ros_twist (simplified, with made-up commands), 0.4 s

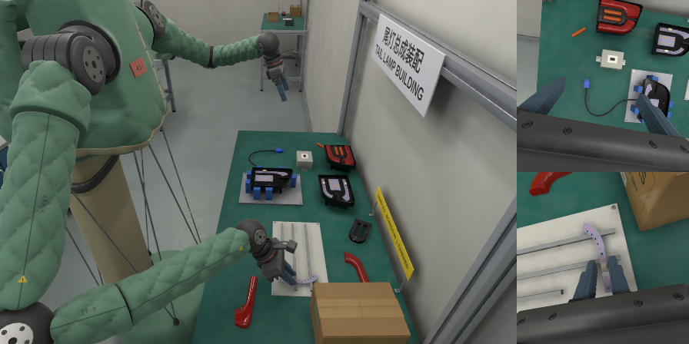R 610 -361 831, 58 -1 -82, -1 -100 1, 20. L 595 336 1123, 36 -4 -93, -10 -99 0, 110. Base. Camera 537 -925 1616, -3 81 -58, 100 4 0

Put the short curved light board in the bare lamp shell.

right_twist: {linear: {x: -0.001, y: 0.001, z: 0.012}, angular: {x: 0.00, y: 0.00, z: 0.00}}
right_gripper: {position: 0.000}
left_twist: {linear: {x: 0.000, y: 0.000, z: 0.000}, angular: {x: 0.00, y: 0.00, z: 0.00}}
left_gripper: {position: 0.110}
cmd_vel: {linear: {x: 0.000, y: 0.000}, angular: {z: 0.000}}
